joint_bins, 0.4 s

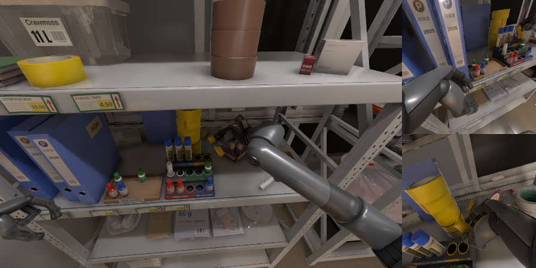R joints 38 48 -38 116 44 -56 93, 619 -29 1155, 7 76 -64, 98 -18 -10, 19, tips 17 31 123, 25 67 125, 6 67 124, -14 43 56. L joints -48 41 55 137 99 -74 6, 304 426 1105, 2 -50 -87, -100 -4 0, 35, tips 17 -21 124, 26 -72 125, 6 -73 125, -13 -40 66. Torso joints 764. Base. Camera 138 5 1535, 81 4 -58, 5 -100 0

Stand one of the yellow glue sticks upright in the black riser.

104 108 138 129 115 174 133 12 128 128 128 128 128 128 128 128 128 128 128 128 128 128 128 128 128 128 128 93 128 128 128 128 128 128 128 128 128 128 128 128 128 128 128 128
